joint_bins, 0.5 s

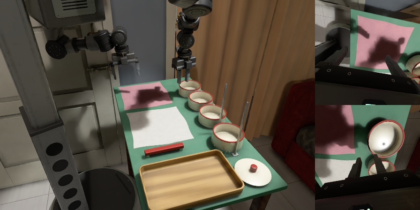R joints 71 6 -113 63 -60 -6 67, 537 -104 110, -1 0 -100, 99 -14 -1, 36. L joints -2 10 -42 114 13 -102 96, 332 106 121, 9 0 -100, 90 -42 8, 110. Torso joints 945. Base. Camera -169 -852 625, 49 68 -54, 80 -60 -1

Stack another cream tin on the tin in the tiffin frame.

122 112 124 98 132 137 116 83 128 128 128 128 128 128 128 255 128 128 128 128
